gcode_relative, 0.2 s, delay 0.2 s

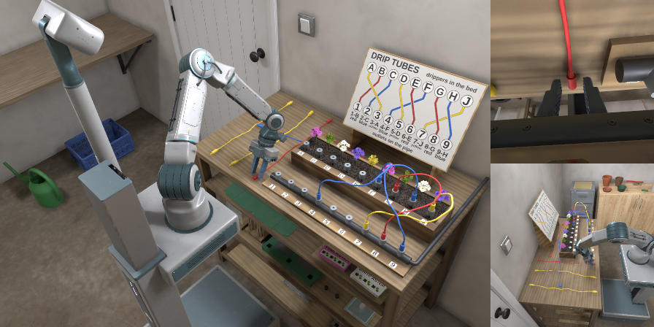R 405 26 25, -47 -1 -88, 1 -100 0, 30. Base. Camera -359 -851 1149, 46 57 -68, 72 -69 -9

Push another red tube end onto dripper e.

G4 P0
